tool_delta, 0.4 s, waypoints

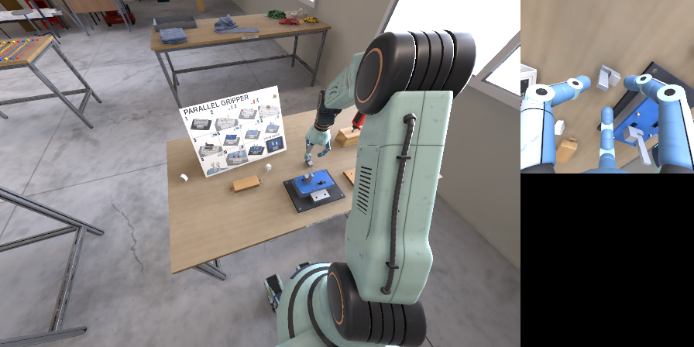R 233 581 528, 0 100 0, 33 0 -95, 50, tips 0 -33 146, 28 16 146, -29 16 146. Base. Camera 658, 0 81 58, 100 0 0

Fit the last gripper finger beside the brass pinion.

R501505556500499499499t500500500i501500500m500500500
